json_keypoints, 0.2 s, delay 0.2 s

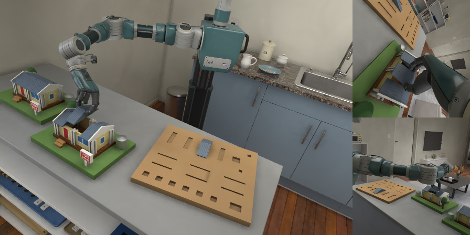R 494 -529 1014, 26 -18 -95, 50 86 -2, 40, tips 15 18 125, 24 73 126, 6 73 126, -10 41 59, -21 40 54. Base. Camera 1323 -265 1538, -85 9 -53, 1 99 15
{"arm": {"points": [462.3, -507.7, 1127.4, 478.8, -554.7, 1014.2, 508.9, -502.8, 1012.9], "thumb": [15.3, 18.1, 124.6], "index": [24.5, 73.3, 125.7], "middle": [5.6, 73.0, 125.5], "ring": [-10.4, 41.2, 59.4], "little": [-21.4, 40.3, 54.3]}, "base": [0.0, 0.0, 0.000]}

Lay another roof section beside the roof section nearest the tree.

{"arm": {"points": [461.5, -507.1, 1118.2, 481.8, -547.8, 1004.9, 504.5, -508.9, 1003.9], "thumb": [15.4, 23.7, 124.0], "index": [23.8, 70.5, 125.8], "middle": [5.5, 70.1, 124.7], "ring": [-10.6, 41.5, 59.0], "little": [-20.7, 39.7, 54.7]}, "base": [0.0, 0.1, 0.000]}
